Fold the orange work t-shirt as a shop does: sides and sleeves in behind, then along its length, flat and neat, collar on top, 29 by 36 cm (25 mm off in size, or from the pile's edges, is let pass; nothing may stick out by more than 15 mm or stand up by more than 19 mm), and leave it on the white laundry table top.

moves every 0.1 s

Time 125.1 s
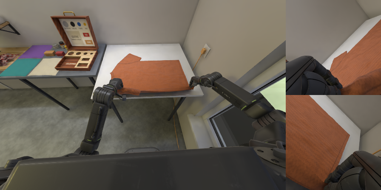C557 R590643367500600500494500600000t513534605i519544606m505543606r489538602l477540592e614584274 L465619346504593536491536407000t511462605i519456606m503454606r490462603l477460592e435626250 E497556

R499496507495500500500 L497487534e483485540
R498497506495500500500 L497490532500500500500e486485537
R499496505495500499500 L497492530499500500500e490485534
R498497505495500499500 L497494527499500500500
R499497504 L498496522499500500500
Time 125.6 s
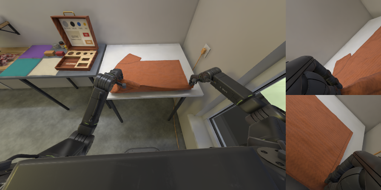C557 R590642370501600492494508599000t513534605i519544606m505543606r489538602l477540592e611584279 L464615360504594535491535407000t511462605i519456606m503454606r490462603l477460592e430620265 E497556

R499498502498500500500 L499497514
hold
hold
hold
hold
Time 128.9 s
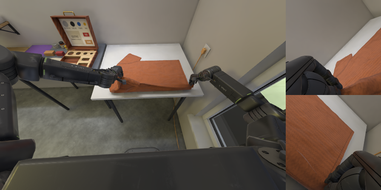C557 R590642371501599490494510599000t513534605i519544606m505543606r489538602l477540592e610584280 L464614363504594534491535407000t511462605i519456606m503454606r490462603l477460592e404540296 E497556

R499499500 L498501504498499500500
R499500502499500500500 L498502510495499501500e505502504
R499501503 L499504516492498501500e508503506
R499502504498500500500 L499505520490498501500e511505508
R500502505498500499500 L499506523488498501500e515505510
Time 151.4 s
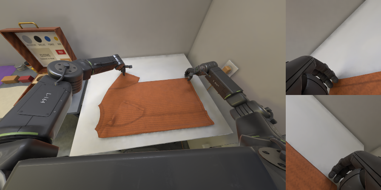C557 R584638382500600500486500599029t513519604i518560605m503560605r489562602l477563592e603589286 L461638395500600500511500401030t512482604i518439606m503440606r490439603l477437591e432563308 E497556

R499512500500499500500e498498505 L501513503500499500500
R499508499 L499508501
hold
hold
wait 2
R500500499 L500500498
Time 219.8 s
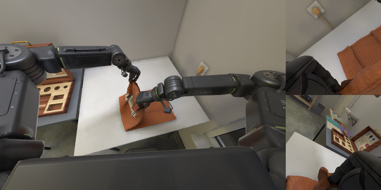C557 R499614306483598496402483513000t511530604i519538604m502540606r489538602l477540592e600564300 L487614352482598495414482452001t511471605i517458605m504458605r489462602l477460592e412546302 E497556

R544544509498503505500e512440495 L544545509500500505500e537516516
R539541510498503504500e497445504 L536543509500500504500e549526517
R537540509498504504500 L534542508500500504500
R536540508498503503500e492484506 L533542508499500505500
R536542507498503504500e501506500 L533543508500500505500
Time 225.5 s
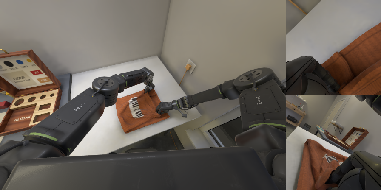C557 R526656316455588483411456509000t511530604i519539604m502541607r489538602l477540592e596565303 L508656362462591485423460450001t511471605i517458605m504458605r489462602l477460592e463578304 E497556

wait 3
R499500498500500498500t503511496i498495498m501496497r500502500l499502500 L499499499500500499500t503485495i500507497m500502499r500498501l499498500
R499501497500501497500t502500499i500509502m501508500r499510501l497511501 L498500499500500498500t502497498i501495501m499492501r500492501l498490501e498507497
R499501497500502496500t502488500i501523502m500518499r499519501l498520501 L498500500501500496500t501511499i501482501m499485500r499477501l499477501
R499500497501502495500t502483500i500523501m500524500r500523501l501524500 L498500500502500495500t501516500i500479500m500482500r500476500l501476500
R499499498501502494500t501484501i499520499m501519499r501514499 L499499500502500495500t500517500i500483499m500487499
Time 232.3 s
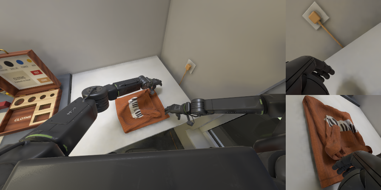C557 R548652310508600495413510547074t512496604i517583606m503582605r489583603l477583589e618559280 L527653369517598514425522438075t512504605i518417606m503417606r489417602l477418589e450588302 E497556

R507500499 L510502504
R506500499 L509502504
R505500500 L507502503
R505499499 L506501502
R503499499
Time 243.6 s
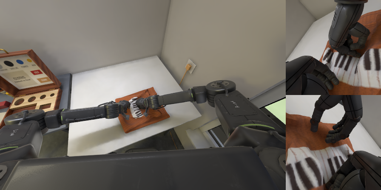C557 R494662329500600500418500557000t517537567i514540604m505537562r491534556l481532550e579582307 L472655322500600500468500405022t513478605i518444605m503443605r489443603l477441592e395590275 E497556

hold
hold
R500500499
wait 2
R502490499
R503480499
R506469498500499500500
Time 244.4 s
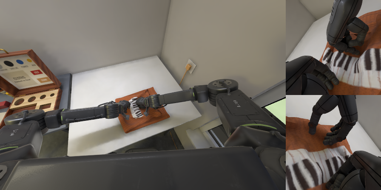C557 R495659329500600500417500556000t517537567i514540604m505537562r491534556l481532550e580581307 L472655322500600500468500405022t513478605i518444605m503443605r489443603l477441592e395590275 E497556

R508465497
R512466496500497500500
R516470494499496500500
R523475492499495500500
R530478489499494500500
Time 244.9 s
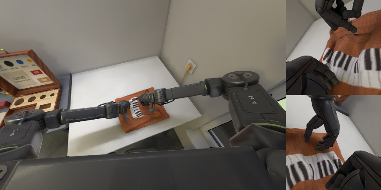C557 R502646327500600500415500552000t517537567i514540604m505537562r491534556l481532550e588570307 L472655322500600500468500405022t513478605i518444605m503443605r489443603l477441592e395590275 E497556

R535483487500493500500
R538487485500493500500
R536491485500494500500
R532494487500495500500
R521498491
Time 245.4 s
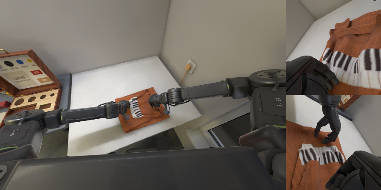C557 R516641322500600501410499544000t517537567i514540604m505537562r491534556l481532550e601562300 L472655322500600500468500405022t513478605i518444605m503443605r489443603l477441592e395590275 E497556

R510499495
hold
hold
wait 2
Rt500500502i500503501m500500501
Rt500499515i499515504m500500510r500499504l500500501 L500500499
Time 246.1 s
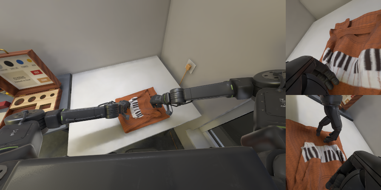C557 R518641321500600500410500544000t517537568i514540605m505537563r491534556l481532550e603561298 L472655322500600500468500405022t513478605i518444605m503443605r489443603l477441592e395590275 E497556

Rt498484532i500531504m499508527r500501521l501498512
Rt496464534i501540500m498533539r498523542l499509532
Rt496456521i504536496m499550531r498546541l495536539
Rm500538516r498554524l494556523
Rt499483499m500522502r500532507l496543506
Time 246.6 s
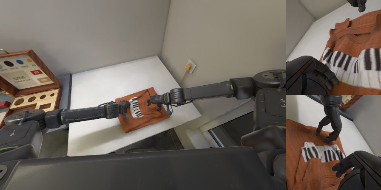C557 R518641321500600500410500544072t513496605i517583606m503579606r489572604l478563592e603561298 L472655322500600500468500405022t513478605i518444605m503443605r489443603l477441592e395590275 E497556

Rt499493499m500511500r500515499l500522495
Rt500497499r500507498l500508496
R501500498t500509501i500497500m500492500r500498498l501496502 L501495501t500506500i500494500m500495500r500495500l500494500
R503501498t500515501i500491500r500490499 L503487505500501500500t500511500i500489500m500489500r500490500l500489500
R504502497m500489500r500488500 L506479510500502500500t500516500i500484500m500484500r500486500l500484500
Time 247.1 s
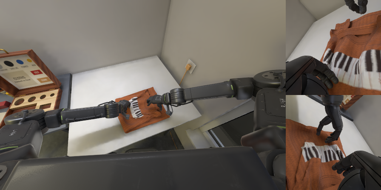C557 R518641321500600500410500544070t513498605i517581607m503581606r489583602l477581589e604561298 L472653322500600500468500405032t512483605i518438605m503439605r489438603l477436592e395589276 E497556

R505502496500499500500t500505500r500495500l500496502 L508474515r500488500l500489500
R506503495t500502500i500501499m500495500r500496500l500496502 L512475518500503500500
R506503495t500502500m500500499 L516479522500504500500l501499500
R507504495500499500500t500507500i500499500m500500499 L520485526501504500500
R507504494t500501500m500499500 L524489530501505500500
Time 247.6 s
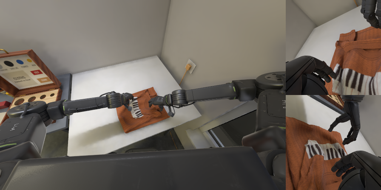C557 R521643319500600500410500543057t513506605i517577606m503576605r489575602l477575592e605561296 L478644331500600500463500407056t512495605i518427605m503426605r489426603l477425592e399586283 E497556

R508504494500498500500t500502500i500499500 L529491533500505500500l500499500e529494528
R508504494t500497500i500498500 L533492536500505500500
R508505494 L535493537500505500500
R508505494499499500500 L536495536501506500500
R507504494 L534496535501506500500
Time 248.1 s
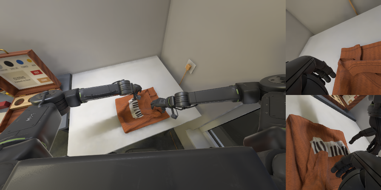C557 R524645317500600500409500541056t513506605i517574606m504574605r489575602l477574592e607562294 L491641347500600499456499410056t512495605i518427605m503426605r489426603l477424591e413584294 E497556

R507504494500498500500 L532498532501505500500
R506504494 L528502529501504500500
R506504494 L524508525501503499500
R505503495 L520513521501503499500
R504502496500499500500 L516516518
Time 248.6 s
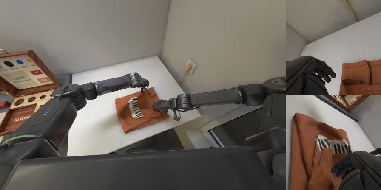C557 R527647315500600500408500540056t513505605i517574606m504574605r489575602l477574592e609562292 L503643359500600500450500413056t512495605i518427605m503426605r489426603l477424591e428584301 E497556

R502501497 L511514512
R501500498 L506508507
hold
hold
L499500498
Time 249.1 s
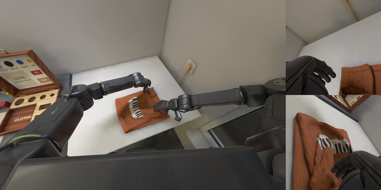C557 R528647315500600500408500539056t513505605i517574606m504574605r489575602l477574592e610562291 L506647363500600500450500414056t512495605i518427605m503426605r489426603l477424591e433585302 E497556

hold
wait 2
R498500499
L498499499
hold
hold
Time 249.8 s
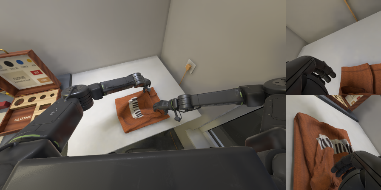C557 R528647315500600500408500539056t513505605i517574606m504574605r489575602l477574592e609562292 L506647363500600500450500414056t512495605i518427605m503426605r489426603l477424591e433586301 E497556

hold
R499503498 L499503498
R498508498 L499508498e504500501
R498513499 L500513498e505503500
R498516500 L500516499500501500500
R499518500 L499518498
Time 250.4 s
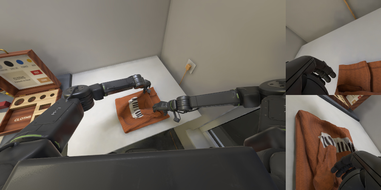C557 R527651315500600500408500539056t513505605i517574606m504574605r489575602l477574592e608564292 L506651363500600500449500414056t512495605i518427605m503426605r489426603l477424591e434586301 E497556

R499518499 L499518498
R499517499 L499516498
R498514498 L499513498
L500508498
R499504499
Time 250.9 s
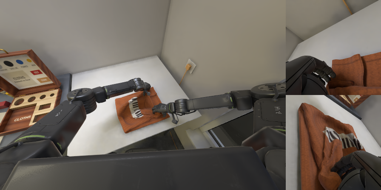C557 R527658315500600500408500539056t513505605i517574606m504574605r489575602l477574592e607569292 L506657362500600500449500414056t512495605i518427605m503426605r489426603l477424591e436589300 E497556

hold
hold
hold
Rt500502500i500498500m500497500r500497500l500499500 Lt500498500i500503500m500503500r500502500l500503500
Rt500504500i500496500m500495500r500495500l500496500 Lt500496500i500506500m500505500r500504500l500505500
Rt500504500m500495500r500495500l499497500 Ll500505500
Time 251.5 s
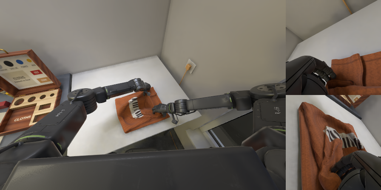C557 R527658315500600500408500539053t513507605i517572606m504572605r489572602l478571593e607570292 L506658362500600500449500414052t512494605i518429605m503429605r489428603l477428592e437589300 E497556

Rt500504500i500496500m500495500r500495500l499500499 Lt500496500i500505500m500505500r500504500l500505500
Rt500504500i500496500m500495500r500495500l499502498 Lt500496500i500505500m500505500r500505500l500505500
Rt500504500i500496500m500495500r500495500 Lt500496500i500505500m500505500r500505499l500505500
Rt500504500i500495500m500495500r500495500l500506498 Lt500496500i500505500m500505500r500505499l500505500
Rt500504500i500495500m500495500r500495500 Lt500496500i500505500m500505500r500505500l500505500
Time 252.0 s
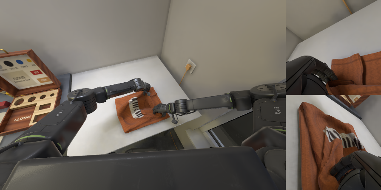C557 R527658315500600500408500539040t513513605i517566606m504564605r489565602l477571592e607570292 L506658362500600500449500414039t513488605i518437605m503436605r489435602l477435592e436589300 E497556

Rt500504500i500495500m500495500r500495500 Lt500495500i500505500m500505500r500505500l500505500
Rt500504500i500494500m500495500r500495500 Lt500495500i500505500m500505500r500505500l500505500
Rt500504500i500494500m500495500r500495500 Lt500495500i500505500m500505500r500505500l500505500
Rt500504500i500494500m500495500r500495500 Lt500495500i500505500m500505500r500505500l500505500
Rt500504500i500494500m500494500r500495500 Lt500494500i500505500m500505500r500505500l500505500
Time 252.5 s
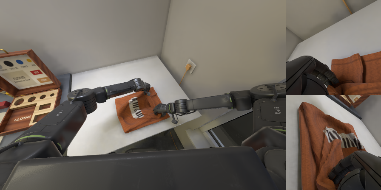C557 R527658315500600500408500539027t513518605i517557606m504557606r489557602l477575591e607570292 L506658362500600500449500414025t513482605i518445605m503444605r489443602l477443592e436589300 E497556

Rt500504500i500494500m500494500r500495500 Lt500494500i500505500m500505500r500505500l500505500
Rt500504500i500494500m500494500r500495500 Lt500494500i500505500m500505500r500505500l500505500
Rt500505500i500493500m500494500r500495500 Lt500494500i500505500m500505500r500505500l500505500
Rt500505500i500493500m500494500r500495500 Lt500493500i500505500m500505500r500505500l500505500
Rt500505500i500493500m500494500r500495500 Lt500493499i500506500m500505500r500505500l500505500
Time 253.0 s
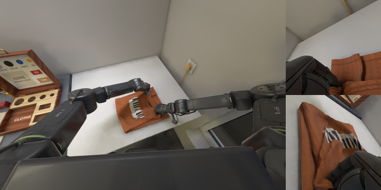C557 R527658315500600500408500539012t513524605i517548606m504549606r490550602l477575591e607570292 L506658362500600500449500414012t513475605i518451606m503450606r489450602l477451592e436589300 E497556

Rt500505500i500493499m500494499r500495500 Lt500492499i500506500m500506500r500505500l500505500
Rt500505500i500492498m500494499r500495500 Lt500491499i500507499m500506499r500505500l500505500
Rt500506500i500493498m500494500r500495500 Lt500495499i500508498m500507499r500505500l500505500
Rt500507499m500495500r500495500 Lt500497499i500508498m500508499r500505500l500505500
Rm500495499r500495500 Lr500505500
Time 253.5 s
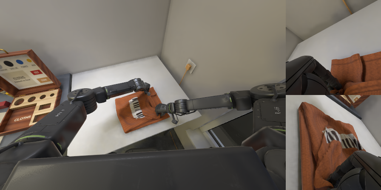C557 R527658315500600500408500539003t512527606i518543606m503542607r489542602l477575591e607570292 L506658362500600500449500414007t512475606i519456606m503456607r489458602l476458592e436589300 E497556

Rt501511497i500494498m500496498l500499500 Lt501488498i499504499m501503498r500504500
Rt501517495i499492497m500495497 Lt501480495i498506498m501504497
Rt502521493i499489496m501494497l500498501 Lt502474492i498508496m501505496
Li499510496m501507496
hold
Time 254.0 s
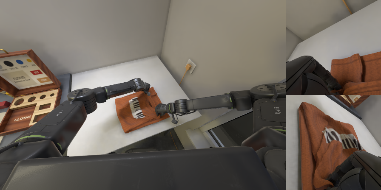C557 R527658315500600500408500539001t513528606i520542606m504542607r489539602l477574592e607570292 L506658362500600500449500414004t512473606i518457606m503456607r489462602l476460592e436589300 E497556

Rm500493496l500501500
hold
hold
Rt501521493 L499500499t502477492
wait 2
Ri496488495
hold
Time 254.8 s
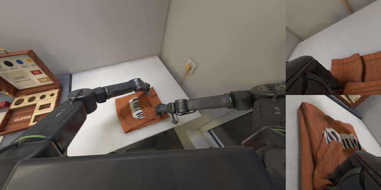C557 R527658315500600500408500539001t513529606i518543606m502541606r490538602l477575592e607570292 L506658362500600500449500414004t512472606i519457606m503455607r489462602l476460592e436590300 E497556

hold
Rm502493497 L499499499
hold
hold
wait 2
R497493498500500499500 L497493498
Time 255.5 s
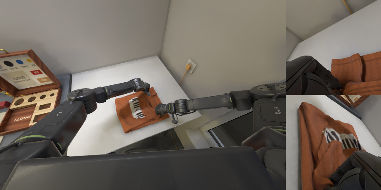C557 R527658315500600500408500539001t513529606i517543606m504541607r490538602l477575592e607570292 L506658362500600500449500414004t512472606i519457606m503455607r489462602l476460592e436589300 E497556

R494485497 L494486497500501500500
R491478495500499499500e498486506 L491478497
R488474494500498500500e498483507 L489474496500502500500
R486471494500497500500 L487471495500502500500
R484469494500497500500 L485469494500502500500
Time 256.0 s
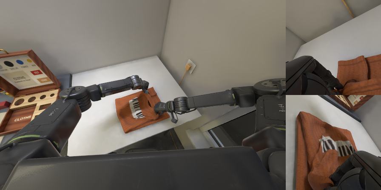C557 R524650313500600500407500537001t513529606i517543606m504541607r490538602l477575592e606565294 L503650361500600500447500415004t512472606i519457606m503455607r489462602l476460592e430586300 E497556

R482467493 L483467494500502500500
R480466492500498500500 L481466492500502500500
R478464491500498500500 L479464492500502500500e472479499
R476463490500498500500 L478463491500502500500
R474462489500498500500 L475462490499502500500
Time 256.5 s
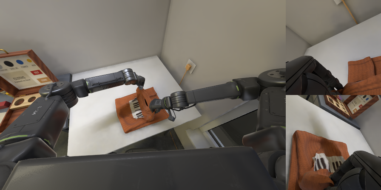C557 R515635310501600500406501534001t513529606i517543606m504541607r490538602l477575592e604558298 L495635359500600501445500416004t512472606i519457606m503455607r489462602l476460592e418578300 E497556

R472461488500498500500 L474461489499502500500i497511495
R470461488500498500500 L471461489499502500500
R469462487500498500500e476479519 L470462488500502500500e481487494
R468463487500498500500 L468463488500502500500e469477487
R467465486500498500500 L468465487
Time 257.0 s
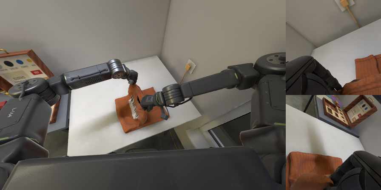C557 R503619306501600500405501532001t513529606i517543606m504541607r490538602l477575592e595550305 L483619354499600500443500418004t512472606i517456606m503455607r489462602l476460592e405570295 E497556

R466468486500498500500 L467467487500502500500
R465471486500498500500 L467469487499502500500
R465473486500498501500 L466472487499502500500
R465475486500498501500 L466474487499502500500
R465477485500498501500 L466476486500502500500
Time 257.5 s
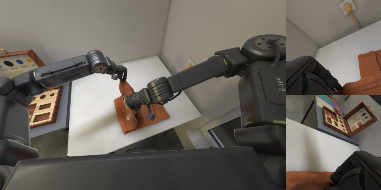C557 R488606300501600500404501529001t513529606i517543606m504541607r490538602l477575592e581543312 L469606348500600500440500420004t512472606i517456606m503455607r489462602l476460592e393562287 E497556

R466479486500498500500 L467478486500502500500
R467481486 L468480486
R468483487500498500500 L469482487499501500500
R470485488e467488505 L471484489500501500500
R473487488500498501500 L473486489500502500500
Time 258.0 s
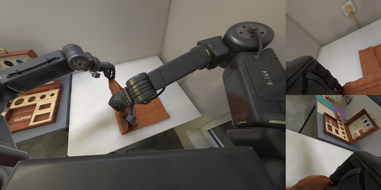C557 R475599295501600500404501527001t513529606i517543606m504541607r490538602l477575592e565538316 L457598343500600500439500421004t512472606i517456606m503455607r489462602l476460592e384558276 E497556

R476489489 L477489490
R480491491 L481491491
R487494494 L488494494
hold
R500499498
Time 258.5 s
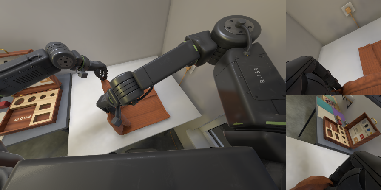C557 R466595292501600500403501525001t513529606i517543606m504541607r490538602l477575592e556535316 L448595340500600500438500422004t512472606i517456606m503455607r489462602l476460592e380556269 E497556

hold
hold
hold
hold
hold
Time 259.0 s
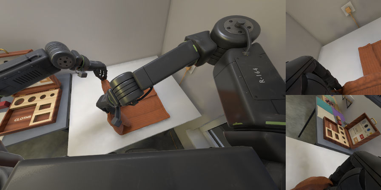C557 R466595291501600500403501525001t513529606i517543606m504541607r490538602l477575592e556536316 L447595340500600500438500422004t512472606i517456606m503455607r489462602l476460592e380556269 E497556

R503499499 L502499499
hold
hold
L502499499
hold
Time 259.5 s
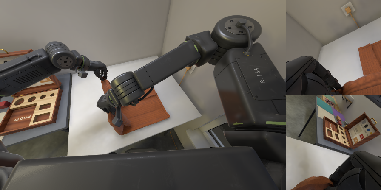C557 R466595291501600500403501525001t513529606i517543606m504541607r490538602l477575592e556536316 L448595340500600500438500422004t512472606i517456606m503455607r489462602l476460592e380556269 E497556

hold
hold
hold
hold
hold
